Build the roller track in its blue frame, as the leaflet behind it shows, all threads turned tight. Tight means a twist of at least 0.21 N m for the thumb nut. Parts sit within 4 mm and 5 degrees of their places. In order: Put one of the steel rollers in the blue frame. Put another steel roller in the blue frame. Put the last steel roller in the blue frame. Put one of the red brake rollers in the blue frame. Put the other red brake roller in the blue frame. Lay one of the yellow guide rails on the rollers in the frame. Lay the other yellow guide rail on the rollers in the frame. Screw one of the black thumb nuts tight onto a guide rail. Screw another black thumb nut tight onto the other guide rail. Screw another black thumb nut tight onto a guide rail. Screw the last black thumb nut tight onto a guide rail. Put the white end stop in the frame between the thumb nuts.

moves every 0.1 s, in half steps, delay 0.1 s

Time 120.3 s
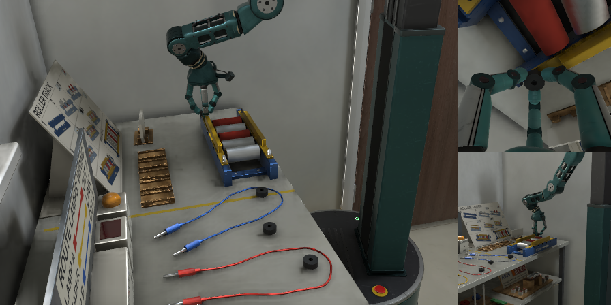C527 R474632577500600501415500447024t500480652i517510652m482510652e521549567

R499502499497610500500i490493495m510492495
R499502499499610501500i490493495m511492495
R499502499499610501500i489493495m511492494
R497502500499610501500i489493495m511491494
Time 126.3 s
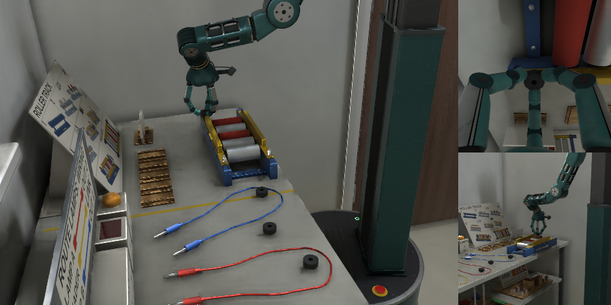C527 R474632577499600500456500410024t500479651i517510651m482510651e532555565

R497500500499604499500t500520489i476486484m524486484
R497498500500604500500m524485485
R497498500500604500500t500520490m524486485
R497498500499606501500i476486484m524485485
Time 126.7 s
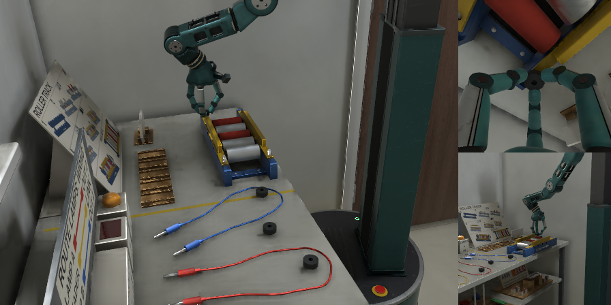C527 R474632576500600501403500476023t500480651i516509650m482510650e516546570

R499498501499606501500
R499498501497604500500
R499500501499604499500
R499500501500606500500i477486485m524485485
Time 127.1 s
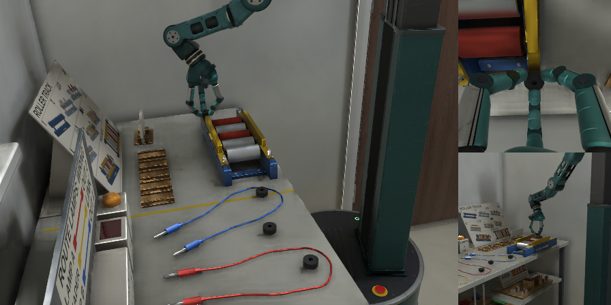C527 R474632576501600500415500552023t500480651i516509650m482510650e517546576

R499500501500606503500i477486485m523485485
R501500501499604501500i477486485m523485485
R501500501499604501500i477486485m523485485
R501500501500604500500i477485485m523485485
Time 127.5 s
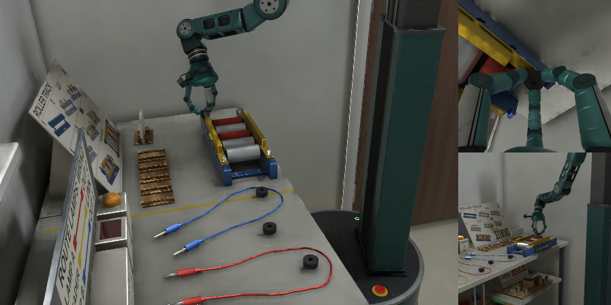C527 R474632577500600500467500594023t500480651i516510650m482510650e526552578

R501500501500604500500i477485485m523485485
R501500501500606500500t500519490i477485485m523484485
R501500501501604501500i477485485m523484485
R503500500501604501500i477485485m523484485
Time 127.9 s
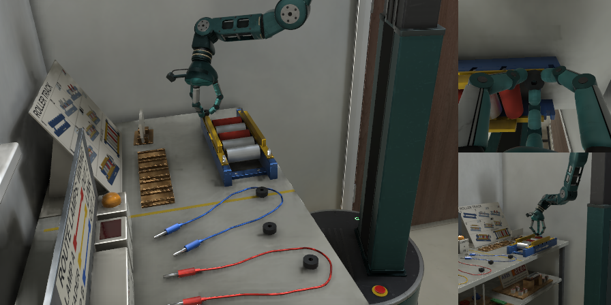C527 R474632577501600500544500590023t500480651i516509650m482510650e541559576

R503500500501604501500i477485485m523484485
R501500499500600500500i477485485m523484485
R501500499500592503500t500516493i481488489m518487489
R501498499500562503500t500506498i492495497m507495497
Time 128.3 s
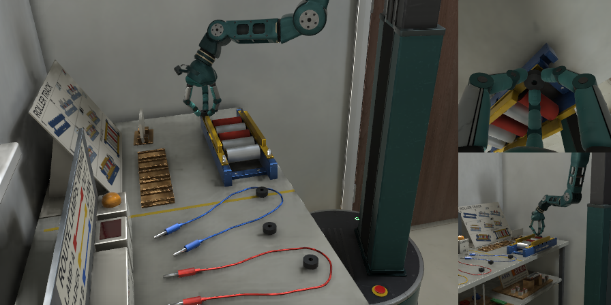C527 R474632577501600500593499536023t500480651i517510651m482510650e553563571

Rt500499500i501500500m500500501
R500500500501506499500t500499500m499501500
R500498500501498499500t500499499i501500499m499501499
R500494500501466499500t500498499i501501499m499501499
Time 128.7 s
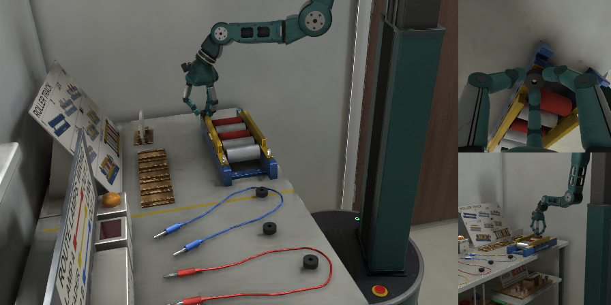C527 R474632577500600500599500517028t500478652i519511651m480511651e556563570

R500488503500428500500t500496500i504502500m496502500
R500490503500406500500t500494501i506503501m496503501
R499496501500398500500m496502501
R499500501499394499500t500497501i504502501m497502501
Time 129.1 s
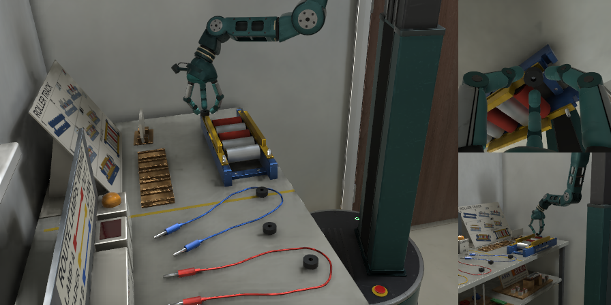C527 R474630577500600501569500572039t500472652i524514652m476514651e549562573

R497500500499394499500
R497500500499394499500
R500500500499396499500t500499500
R500498500500396500500
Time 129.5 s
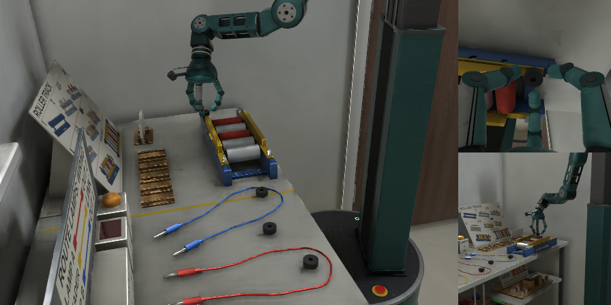C527 R473630577500600500507500600042t500471652i525515652m475515652e539558576

R500500500501394499500
R500502500501394499500
R499502499500396497500
R499502499500396497500
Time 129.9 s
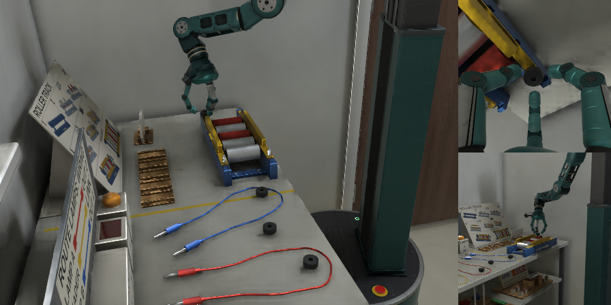C527 R474630577500600500427500569043t500470652i526515652m474515652e521549577

R499500499500396500500
R501500499500396500500
R501498499501396499500
R501498499501394499500
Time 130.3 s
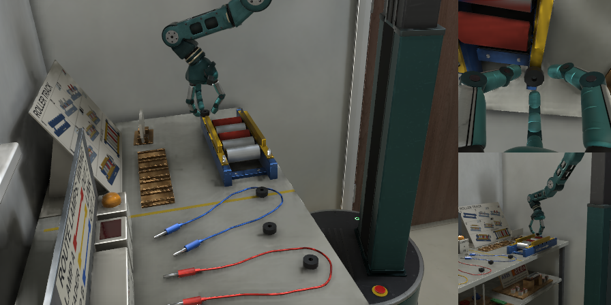C527 R474630577500600500400500498043t500470652i526515652m474515652e516545572

R500500497501394501500
R501500499501396501500
R500496500500396500500
R501496499500396500500
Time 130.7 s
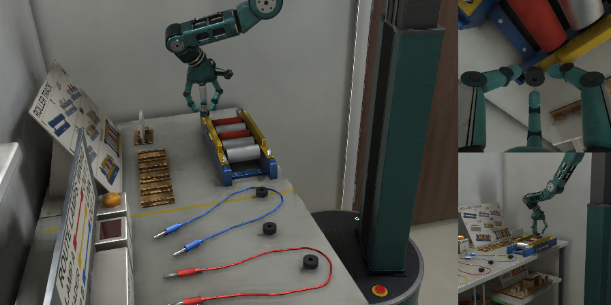C527 R474630577500600499431500428043t500470652i526515652m474515652e524551566

R501500499501396501500
R503502500501396501500
R501500501501394501500
R503504500500394500500
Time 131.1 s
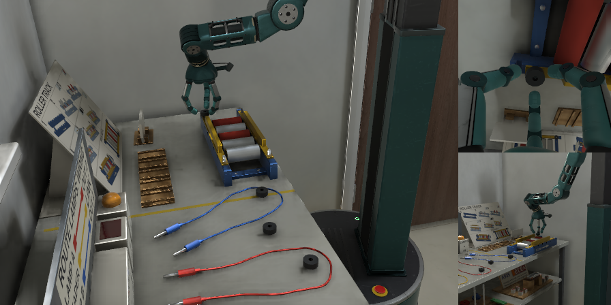C527 R474630577500600500502500400043t500470652i526515652m474515652e538558565

R501510499500396500500
R501510499501428501500t500506500i495497500m505497500
R501508499500468503500t500508500i494496500m506496500
Rt500507498i491495497m509495497
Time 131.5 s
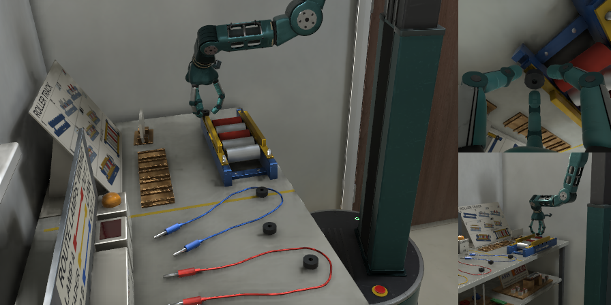C527 R474631577500600501553500415034t500475652i522513652m478513652e548561566

Rt500501500i499499500m501499500
Rt500501501i499500501m501500501
R500500500500500500500t500506498i492496497m508496497
Rt500513495i484491492m516491492
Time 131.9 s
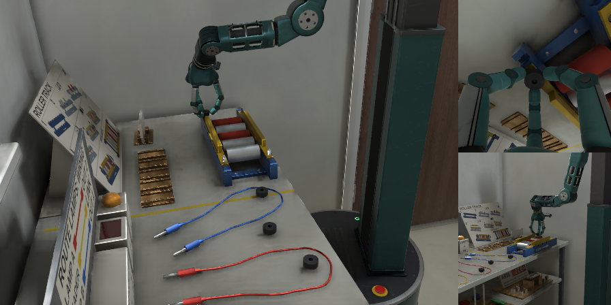C527 R474632577500600500553500415029t500477652i520511652m480511652e548562566

R500500500500502500500t500511495i487492493m514492493
R500500500500534500500t500512495i486492493m515491493
R500500500500576500500t500513494i484491491m517490491
R499500499500598500500i485491492m516491492
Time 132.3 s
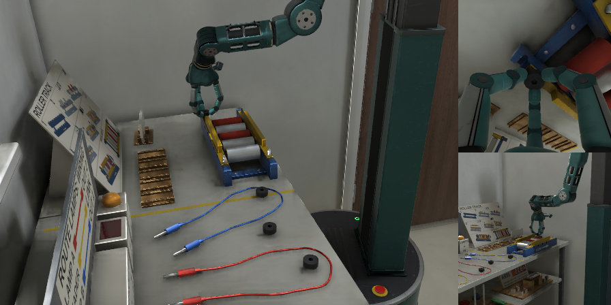C527 R474632577500600500537500407024t500479651i517510651m482510651e546561566

R499500499499604499500t500514494i483490491m518490490
R499500499499604499500t500515493i481489489m519489489
R499500499500606500500t500517492i479488488m521488487
R499500499500606500500i480488488m521488488
